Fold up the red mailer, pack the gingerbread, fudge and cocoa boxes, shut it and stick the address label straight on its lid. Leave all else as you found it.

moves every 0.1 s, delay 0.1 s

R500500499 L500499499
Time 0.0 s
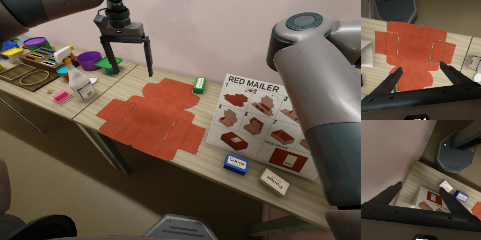C549 R625590280500600500401500511128e563533336 L453582384500600500401500511128e386526332

B500503499
B499510496
B497521491
B496531487
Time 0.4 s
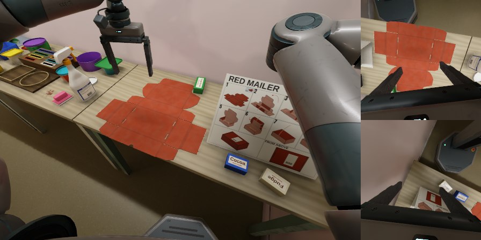C549 R624590280500600500401500511128e562533336 L452582384500600500401500511128e385526332

B495541483
R497497499 B494549480
B494555477
B493560475
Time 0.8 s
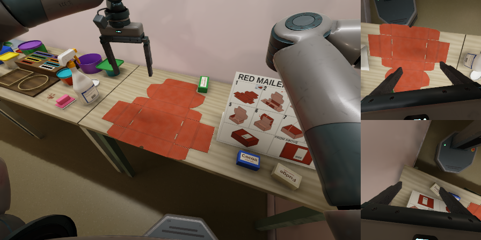C549 R624590280500600500401500511128e564533336 L452582384500600500401500511128e387526331

B493564473
B493566472
B493567473
B493565473
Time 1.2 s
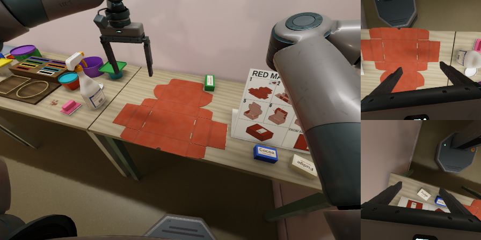C549 R624590280500600500401500511128e565533337 L453582384500600500401500511128e388526331

B493562474
B494558476
B494552479
B495544482
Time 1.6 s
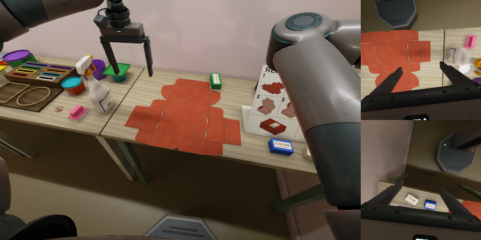C549 R625589280500600500401500511128e565533336 L453582384500600500401500511128e388526332

B496535485
B497525489
B498515493
hold
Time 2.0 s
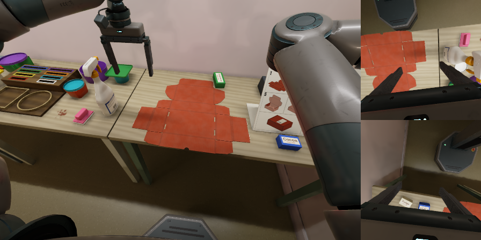C549 R625589280500600500401500511128e564533336 L453582384500600500401500511128e387526332

hold
hold
hold
hold
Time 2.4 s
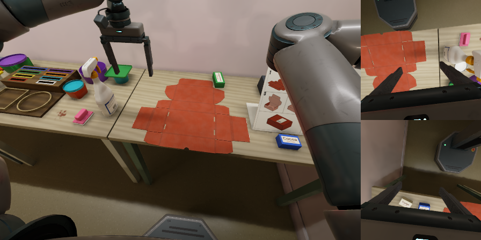C549 R624590280500600500401500511128e562533336 L453582384500600500401500511128e385526332

R520487507501500492487
R543476515501501484474
R559466522501501478500
R564461524500500475488
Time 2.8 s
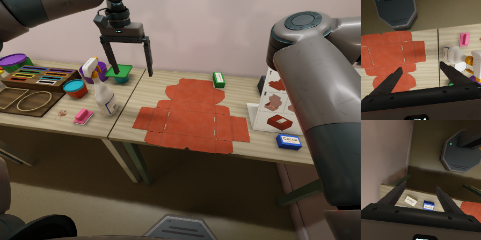C549 R632585283510599500401510512102e562533336 L453582384500600500401500511128e386526332

R563458526499499473500 L501499499
R562455527498499472487
R560453529498498471500
R557451531498498471487
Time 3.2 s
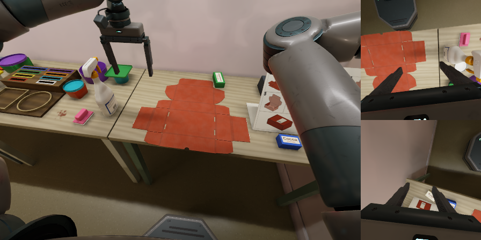C549 R650574291535594499407535511077e561535336 L453582384500600500401500511128e386526332

R554449534498497470500
R550447537497497470487
R545446541497496470500
R541446545497495470487
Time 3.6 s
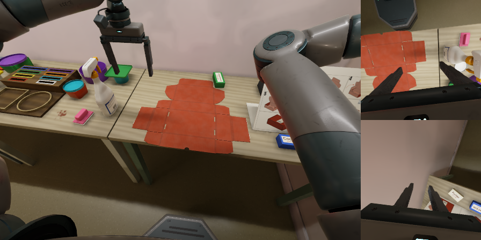C549 R671555303566575497425566506051e559542337 L453582384500600500401500511128e386526332

R535446548498494470500
R530446551498493469488
R524446554499493469500
R519447557499492469487
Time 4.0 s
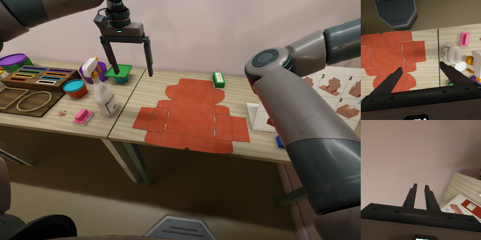C549 R681540317585553500448585501026e557552337 L453582384500600500401500511128e386526332

R513448560499492470500
R507450563500491470487
R500453565500490469500
R495456566500489469500
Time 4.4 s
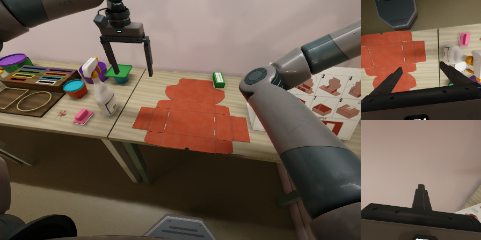C549 R686523337597522507479598496000e557563336 L453582384500600500401500511128e386526332

R488459567500488469500e507543491
R483462567501487469500e510542490
R476465568501486468500e513543488
R470469567501486468500
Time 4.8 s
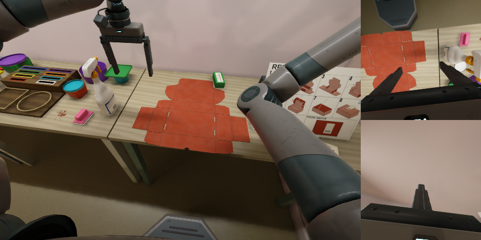C549 R682507362596484521518598496000e559576334 L453582384500600500401500511128e386526332

R463474566501485467500
R457478564501484466500
R450484561500482464500
R444488557499481462500
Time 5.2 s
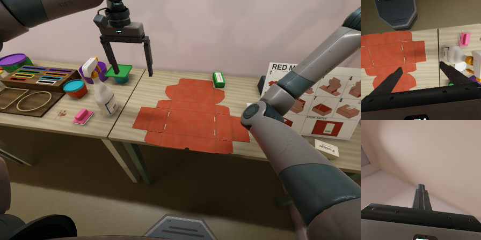C549 R670498384579450535552585503000e565590329 L453582383500600500401500511128e386526332

R437493552498480458500
R430497546496478455500
R423502537494477451500
R418507528491476448500
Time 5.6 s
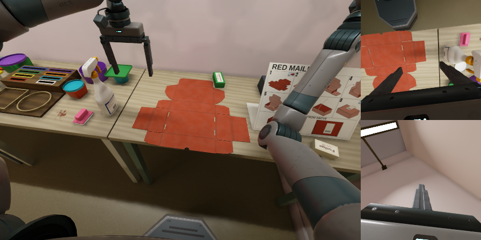C549 R649495401540423550583554517000e582604320 L453582383500600500401500511128e386526332

R415513518487476445500
R414519509484477444500
R416529501481479446500
R419537495478480449500e583448457
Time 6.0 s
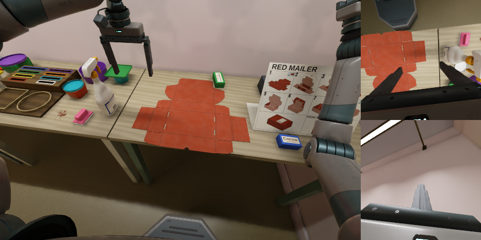C549 R621499408478425563593503536000e614604304 L453582383500600500401500511128e385526332

R424545490476482454500e568445464
R429550486475483459500e553445471
R435554483476485465500
R439556481476486470500
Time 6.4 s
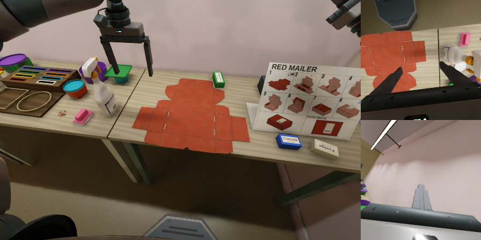C549 R596513406436464568577472558000e638589292 L453582384500600500401500511128e385526332

R442556479477488474500
R443556477478488477500
R445555475479489480500
R446554473479490482500
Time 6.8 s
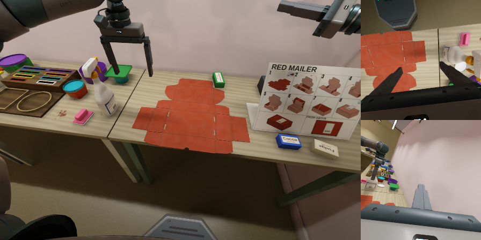C549 R577532400422501562559470575000e646577287 L453582384500600500401500511128e385526332

R447553471480490483500
R448553470480491483500
R449552468481491483500
R450551466481492483500
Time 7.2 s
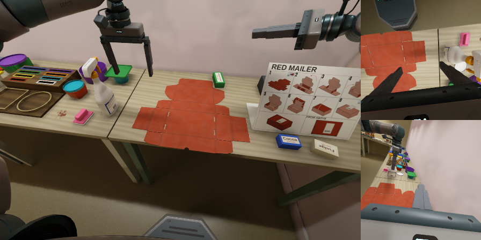C549 R560550391418530550545479587000e646571289 L453582384500600500401500511128e385526332

R452551463482492484500
R454550461482492484500
R456550458483492483500
R458549456484493482500
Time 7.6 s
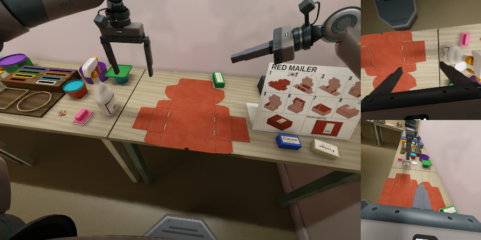C549 R546565381421550536535489593000e643568294 L453582384500600500401500511128e385526332

R460548454484493481500
R463548452485494480500
R466547450486494479500e477489527
R469547447487494478500
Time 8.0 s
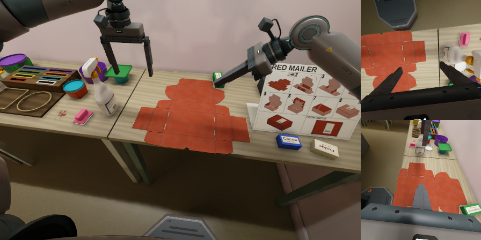C549 R531583364434573517526501597000e638565301 L453582384500600500401500511128e385526332

R474545446488494477500
R478543445490494476500
R483540446492495475500
R487537447494495475500
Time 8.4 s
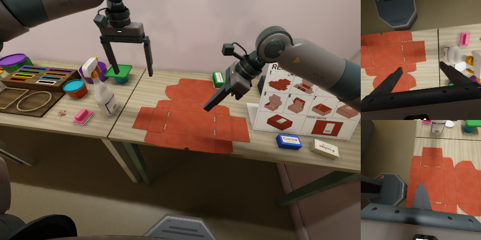C549 R522598347455589503521507598000e629561310 L453582384500600500401500511128e386526332

R492534450496495475500
R497531452499495475500
R501527456501496475500
R504522460503496477500
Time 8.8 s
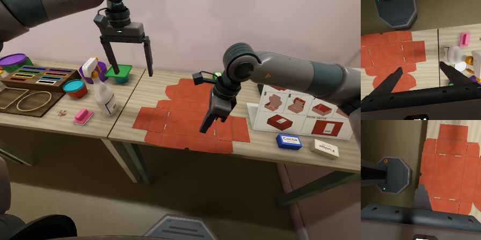C549 R519610331482598498518506598000e616558320 L453582384500600500401500511128e386526332

R504514472503497483500
hold
R502502494
hold
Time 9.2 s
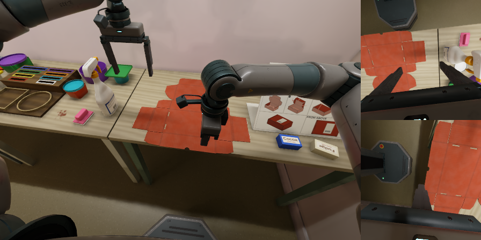C549 R520615322499600501515500599000e605555327 L453582384500600500401500511128e386526332

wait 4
R500499498
R501498498
hold
hold
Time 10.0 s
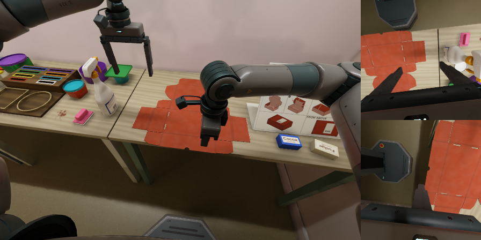C549 R520615322500600500515500599000e604555327 L453582384500600500401500511128e386526332

hold
R491521503e491511503 L518515498500500500497
R482543508e484527505 L535532498500501500494
R478561510 L549546498
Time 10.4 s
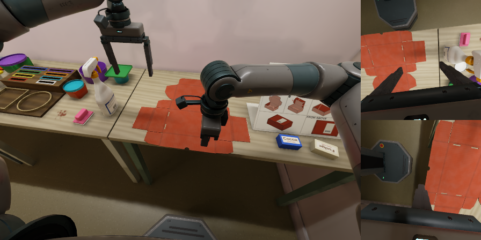C549 R520616322500600501515499599000e604556327 L454582384500600500401500511125e386526333

R480563510 L553550499500501500497
L554551498501501500500
R495516501 L554551497501501500497
R500499499 L554550497
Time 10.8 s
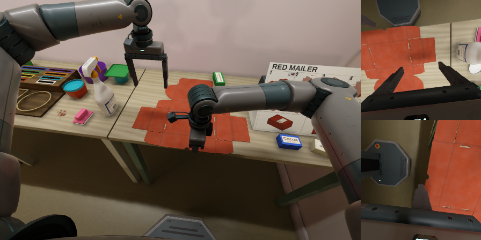C549 R513635325500600500515500599000e598568328 L470598383500600500401500512119e397533339

L554551498500501499500
L554552498500502499500e548528517
L552553498500502500495
L546551498
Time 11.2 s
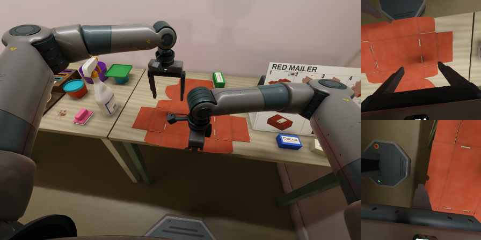C549 R513635325500600500515500599000e598568328 L487616383500600499401500513116e411542346

L538550498
L524547498
L512543498501500499500
L502531499
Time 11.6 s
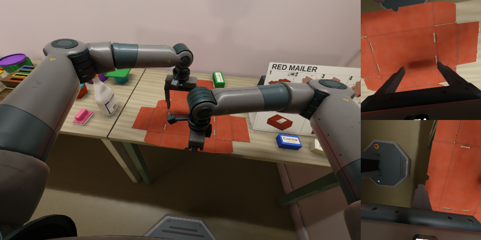C549 R513635325500600500515500599000e597568328 L500633383499600499401499514111e424551349

L497519499
L497509500
L498507499
hold
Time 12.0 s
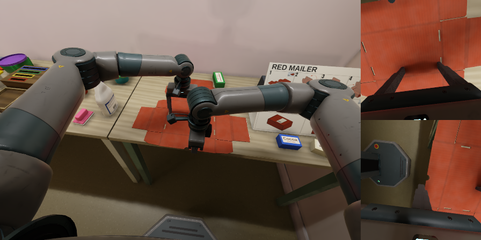C549 R513635325500600500515500599000e598568328 L501640383500600500401500514111e425556349

hold
hold
L498507499
hold
R499499501
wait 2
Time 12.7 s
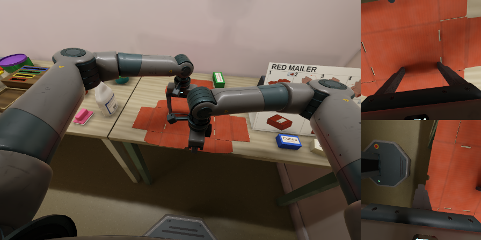C549 R513635326500600500515500599000e598568329 L501640383500600500401500514111e425556350

hold
hold
R500511501
R499521502
R500523502
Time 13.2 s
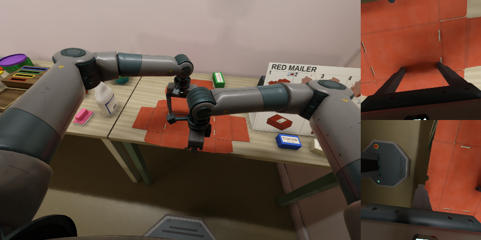C549 R513636326500600500515500599000e597568329 L501640383500600500401500514111e425556350

R500516502
R501506504
R501499506
R501495507
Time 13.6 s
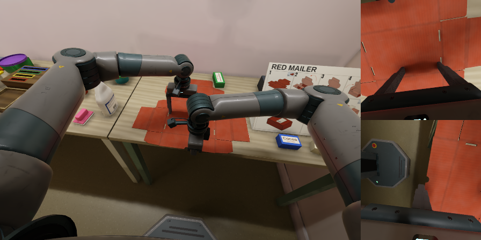C549 R513641327500600500515500599000e597572328 L501640383500600500401500514111e425556350

R500491506
R500483506502500499500
R500475506505500499500
R500471509510500499500
